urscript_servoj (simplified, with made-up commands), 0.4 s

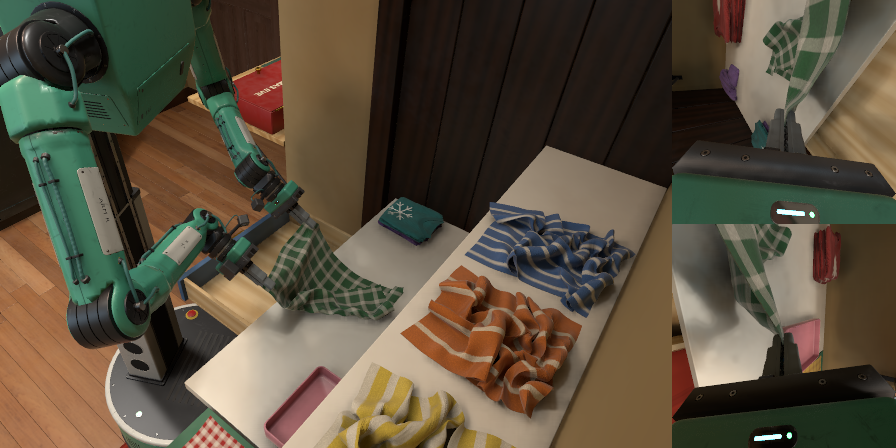R joints 28 34 -102 110 -32 -93 23, 375 -143 937, 81 -16 -56, 55 -11 83, 2. L joints -6 28 -52 110 -33 -52 -28, 419 92 936, 77 -14 -62, -61 13 -78, 2. Torso joints 926. Base. Camera 662 -884 1812, -13 74 -66, 98 20 3
right: servoj([0.4813, 0.5881, -1.7866, 1.9231, -0.5585, -1.6224, 0.3976])
right: rq_move(251)
left: servoj([-0.0996, 0.4822, -0.9156, 1.9131, -0.5773, -0.9072, -0.4872])
left: rq_move(251)
set_torso([0.926])
set_base([0.000, 0.000, 0.0000])

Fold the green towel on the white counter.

right: servoj([0.4812, 0.5875, -1.7866, 1.9240, -0.5574, -1.6239, 0.3956])
right: rq_move(254)
left: servoj([-0.1006, 0.4832, -0.9148, 1.9141, -0.5770, -0.9066, -0.4858])
left: rq_move(255)
set_base([-0.005, -0.014, 0.0215])
